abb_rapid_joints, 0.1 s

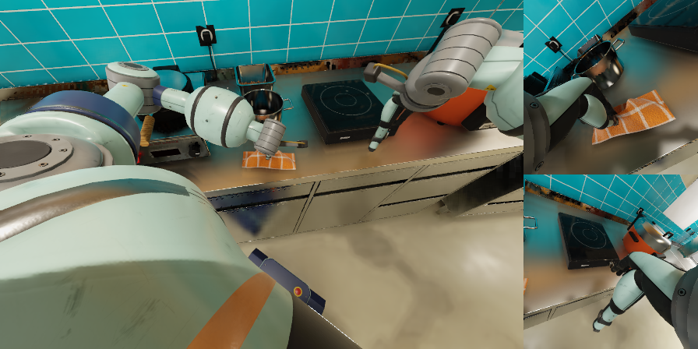R joints 101 20 -95 108 -118 84 -90, 540 8 1129, 0 0 -100, 100 0 0, 96, tips 15 -12 123, 21 106 124, 4 106 125, -13 107 122. L joints 69 56 -95 130 31 -101 119, 453 270 954, 4 4 -100, -73 -68 -6, 0, tips 15 -37 125, 19 -51 126, 7 -45 63, -10 -43 56. Torso joints 498. Camera 108 42 1431, 46 34 -82, 58 -81 -1
T_ROB_R: MoveAbsJ [101.3,20.3,-95.4,107.7,-118.3,84.2,-90.0], vmax, fine, tool0;
T_ROB_R: g_MoveTo 96.0;
T_ROB_R: Set_thumb [14.9,-12.0,123.1];
T_ROB_R: Set_index [21.1,105.6,124.2];
T_ROB_R: Set_middle [3.9,106.3,125.3];
T_ROB_R: Set_ring [-12.6,106.7,121.6];
T_ROB_L: MoveAbsJ [69.3,55.8,-94.6,129.9,31.3,-101.4,118.9], vmax, fine, tool0;
T_ROB_L: g_MoveTo 0.0;
T_ROB_L: Set_thumb [15.4,-37.4,125.4];
T_ROB_L: Set_index [18.6,-51.3,125.8];
T_ROB_L: Set_middle [6.6,-44.7,62.9];
T_ROB_L: Set_ring [-10.0,-42.9,55.6];
Set_torso [497.7];

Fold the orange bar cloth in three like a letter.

T_ROB_L: MoveAbsJ [69.4,54.4,-93.5,132.2,33.0,-105.6,121.4], vmax, fine, tool0;
T_ROB_L: Set_thumb [16.3,-53.3,120.3];
T_ROB_L: Set_index [19.3,-38.5,121.0];
T_ROB_L: Set_middle [6.6,-44.8,63.0];
T_ROB_L: Set_ring [-9.9,-42.7,55.8];
